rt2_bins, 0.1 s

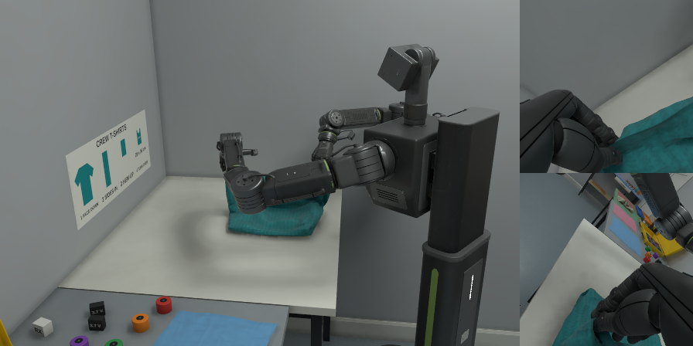R 383 -9 165, -4 9 -99, -41 91 10, 0, tips 12 37 105, 19 43 106, 3 43 106, -11 38 102, -23 40 92. L 638 189 168, 20 -14 -97, -79 57 -24, 0, tips 12 -31 105, 18 -44 106, 4 -42 107, -11 -39 103, -24 -40 92. Base. Camera -674 1262 775, 69 -63 -34, -68 -73 -3

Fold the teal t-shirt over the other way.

0 124 132 135 128 128 130 255 128 128 128 128 128 128 128 128 128 128 128 128 128 128 128 125 132 136 128 128 128 255 128 128 128 128 128 128 128 128 128 128 128 128 128 128 128 128 128 128
